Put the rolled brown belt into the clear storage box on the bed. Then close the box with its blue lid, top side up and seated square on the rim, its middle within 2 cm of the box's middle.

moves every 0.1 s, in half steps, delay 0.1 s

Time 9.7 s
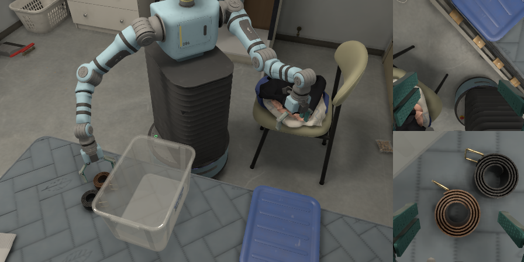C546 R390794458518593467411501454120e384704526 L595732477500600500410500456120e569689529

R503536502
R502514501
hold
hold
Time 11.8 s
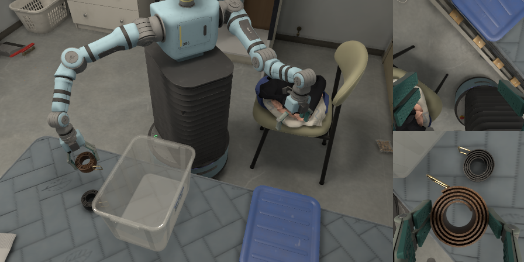C546 R378769461523597489413516454085e378677514 L595732477500600500410500456120e569689529

R530414441493494486500
R532418442491496489500
R537420438493498493500
R544424438493502496500
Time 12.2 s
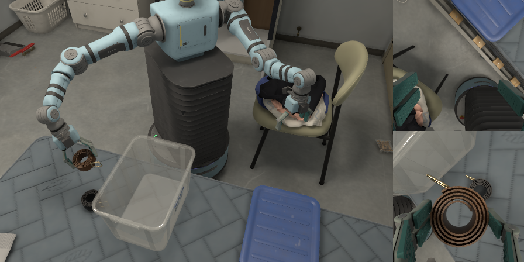C546 R385747447534593487417523449085e380676510 L595732477500600500410500456120e569689529

R554436438493504503500
R562444436493506507500
R575460439494506508500
R588476444495506511500
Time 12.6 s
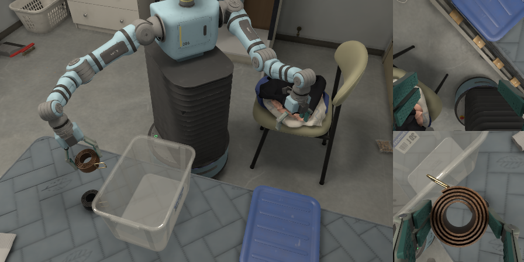C546 R396733434531593483416519450085e387684503 L595732477500600500410500456120e569689529

R596490454494504513500
R601500462492502512500
R600510473492502509500
R600518483491502506500
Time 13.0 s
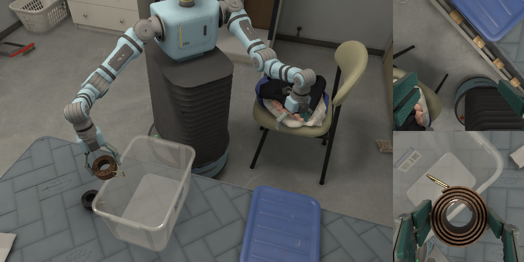C546 R416730423521595479412509452085e401694492 L595732477500600500410500456120e569689529

R600526490491500503500
R594530496490500501500
R564524497
R524508500
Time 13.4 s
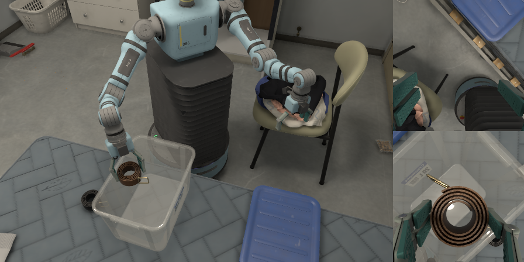C546 R438736420516594472411501453085e415705490 L595732477500600500410500456120e569689529

hold
hold
R499500502
hold
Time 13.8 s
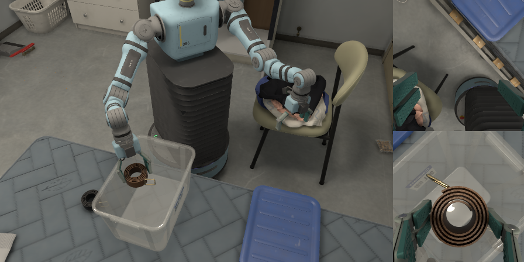C546 R441737420517594471412502453085e417706490 L595732477500600500410500456120e569689529

hold
hold
R499500502
hold
hold
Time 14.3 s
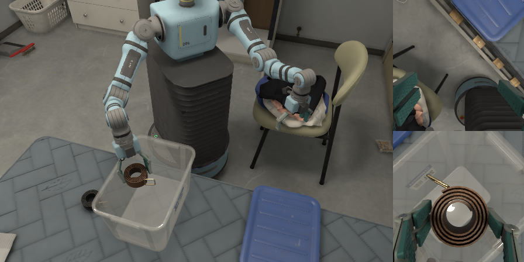C546 R441737420517594471412502453085e417706490 L595732477500600500410500456120e569689529

R531528501496500499500
R555560501493502500500
R546582500494502498500
R524592500
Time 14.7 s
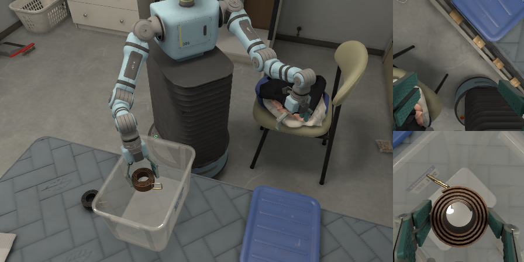C546 R448746420517593468411501454085e421711492 L595732477500600500410500456120e569689529

R507596500
R499598497
R498598496497502498500
R498600496
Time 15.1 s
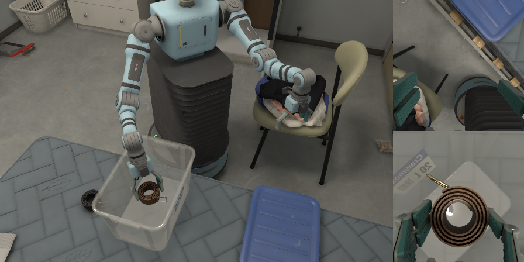C546 R450768419519593468411502454085e426717496 L595732477500600500410500456120e569689529

R497598498
R499594502
R500580507498500503500
R498562513499500504500
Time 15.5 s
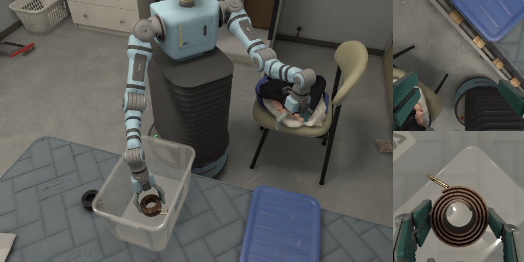C546 R450790419519592467411502454085e433718495 L595732476500600500410500456120e569689529

R498546513
R501532510501500503500
R500518507
R501504503
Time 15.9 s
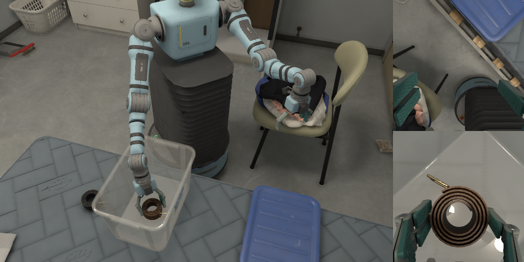C546 R450799421517593467411501454085e438716493 L595732477500600500410500456120e569689529

hold
hold
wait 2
R498496499
hold
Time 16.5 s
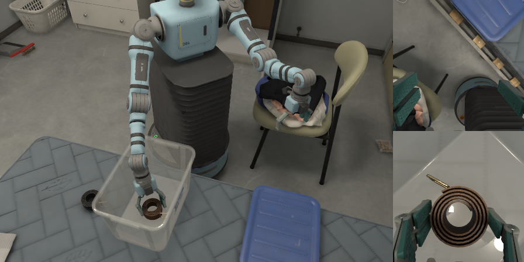C546 R450799421517593467411500454085e438716492 L595732477500600500410500456120e569689529

hold
hold
R500500500500500500518
hold
hold
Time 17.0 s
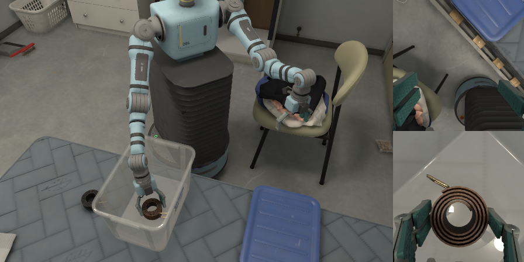C546 R449799421517593467411500454089e438716492 L595732477500600500410500456120e569689529

R500500500
hold
hold
R500472493498500499500 L489510488495486504460
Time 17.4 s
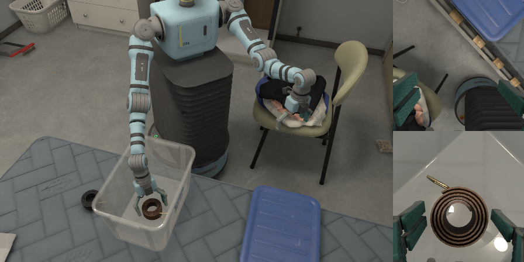C546 R449799421517593467411500454103e438716492 L595732477500600500410500456120e569689529

R498440484499500497500 L480522477488472507460
R500416486 L476526472486468507460
R503404492499500497460 L474526470484466509460
R503400502501500498460 L477526470484468509460
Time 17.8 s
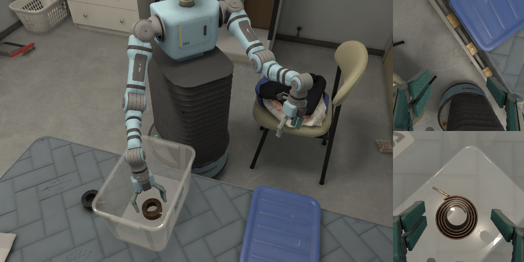C546 R449785418518593467411501455103e433718495 L591737472496600492421492440081e568691529

R501394506502500501460 L475528469484468509479
R503396507502498501460 L475526469484466509500
R504396505501498498472 L474526470486466507500
R505394503 L475528469484466506500
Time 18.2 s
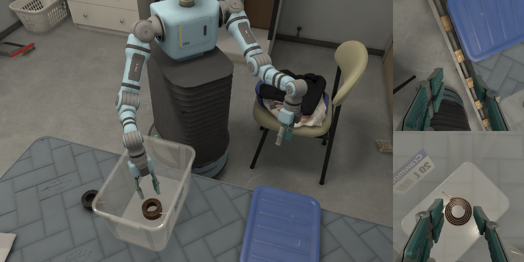C546 R450763420517593466411500454045e426718497 L585743465493598480439480423050e565696530

R511396502503502499500 L475526469483466508500
R529408503506510494500 L474526470484468509500
R550420500508520491500 L477526470484468509500
R570442499509526489500 L477526470484468509500
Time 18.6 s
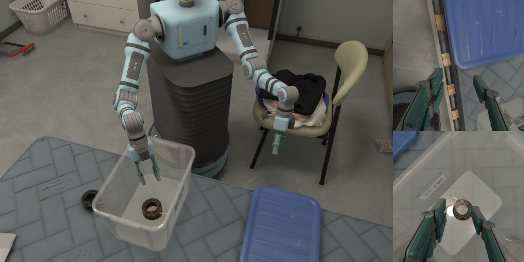C546 R454741420518593467409503459042e425713492 L579749458494595468461468414050e561702532

R584462501510530485500 L477528470486466507500
R589474504510532485500 L477526470486466507500
R592478506512532486500 L476526472484466509500
R595480509512530486500 L476526472483466508500
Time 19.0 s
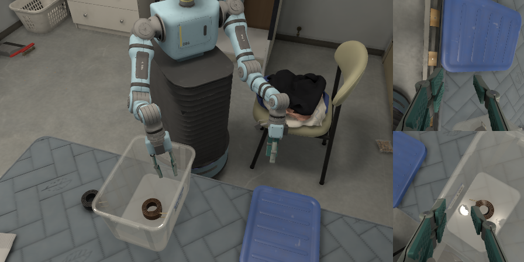C546 R472733421520593470403515482042e441710487 L574754452497591458485458411050e556706533

R596482511509530487500 L477524473484470506500
R594488515509532487500 L487514484491482503500
R595492516510532485500
R594502515511530488500
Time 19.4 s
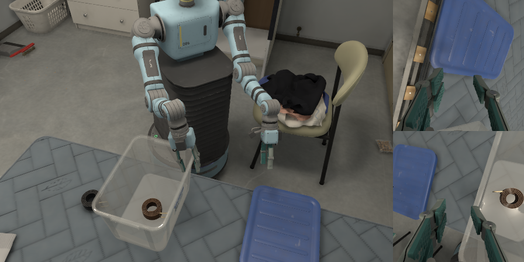C546 R493730423522594473403525508042e459707487 L570759447502587450503450413050e551708533

R589512514509530487500
R585526514510530485500 L500500500
R577542511508530484500
R571554509508530484500
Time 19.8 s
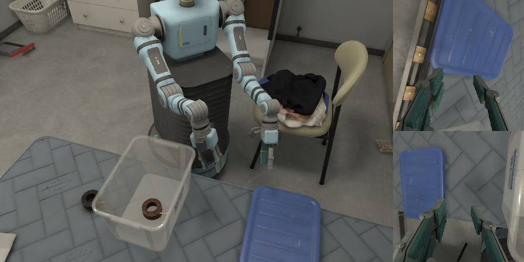C546 R513735426524594475411532532042e472704490 L571759447502587450503450413050e551709533

R565562510508530481500
R562564512508530481500
R554560512507528483500
R533538508503516488500
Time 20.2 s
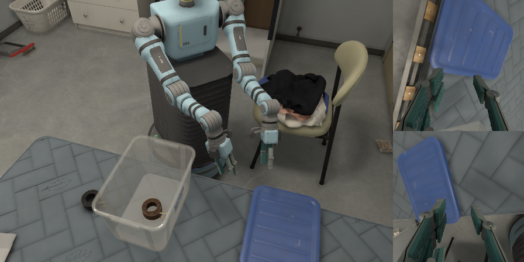C546 R526746428529593476423537552042e479704493 L571759447502587450503450413050e551709533

hold
hold
R497500501498500499500
R498502499
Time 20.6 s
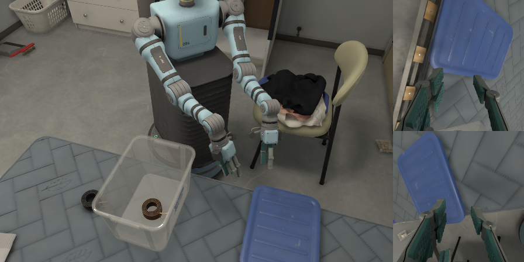C546 R530751429532591475429540558042e480704495 L570759447502587450503450413050e551709533

hold
hold
hold
R499508502e500508500 L500506500e500508500
R499520502e500522500 L500520500e500522500
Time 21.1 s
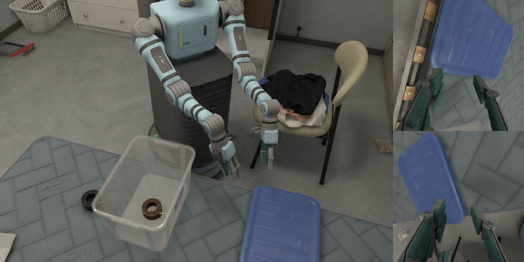C546 R530751429532591475429541558042e480705495 L571759447502587450503450413050e551709533

R500534500e500536500 L500536500e500536500
R501546498e500542500 L500548500e500544500
R501552498e500544500 L500552500e500544500
R500550500e500544500 L500548500e500542500
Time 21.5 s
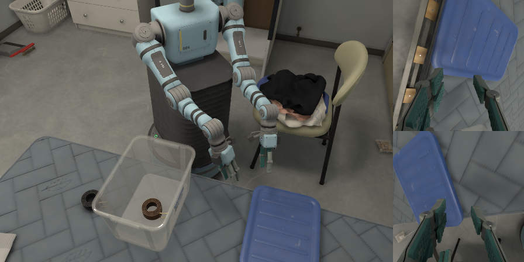C546 R530757429532591475429541558042e480711495 L570765447502587450503450413050e551715534

R499542502e500542500 L500540500e500542500
R499538502e500542500 L500538500e500542500
R500538500e500540500 L500540500e500542500
R500538500e500538500 L500538500e500540500
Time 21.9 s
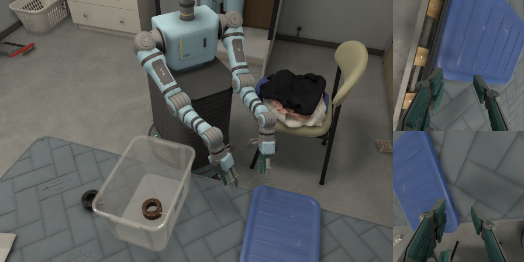C546 R530769430532591475429541558042e480721495 L571776447502587450503450413050e551725534

R500538500e500538500 L500538500e500540500
R500538500e500538500 L500538500e500540500
R500534500e500538500 L500534500e500538500
R500526500e501536498 L500526500e500538500
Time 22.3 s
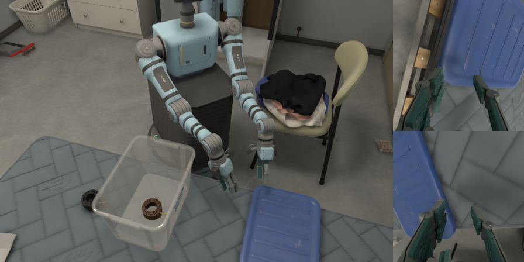C546 R530778429532591475429541558042e480730495 L571785447502587450503450413050e551733534

R500512500e501524498 L500512500e500526500
L500502500
hold
hold
